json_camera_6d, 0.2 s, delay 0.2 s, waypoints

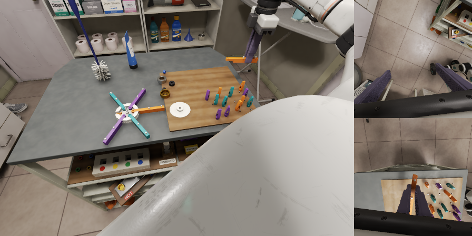R 290 -243 643, 0 64 77, 0 77 -64, 11. L -572 286 84, 0 64 77, 74 -52 43, 128. Base. Head -42 50. Camera 469, 0 -64 -77
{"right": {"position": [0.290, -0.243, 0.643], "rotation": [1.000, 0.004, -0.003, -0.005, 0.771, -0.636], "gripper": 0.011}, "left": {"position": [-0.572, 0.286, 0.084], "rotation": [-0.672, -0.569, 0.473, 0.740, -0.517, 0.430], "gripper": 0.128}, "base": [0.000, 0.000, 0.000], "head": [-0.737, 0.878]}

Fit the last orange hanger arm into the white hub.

{"right": {"position": [0.274, -0.238, 0.641], "rotation": [1.000, 0.003, -0.003, -0.005, 0.771, -0.637], "gripper": 0.000}, "left": {"position": [-0.572, 0.285, 0.084], "rotation": [-0.672, -0.569, 0.473, 0.740, -0.517, 0.429], "gripper": 0.128}, "base": [0.000, 0.000, 0.000], "head": [-0.735, 0.878]}
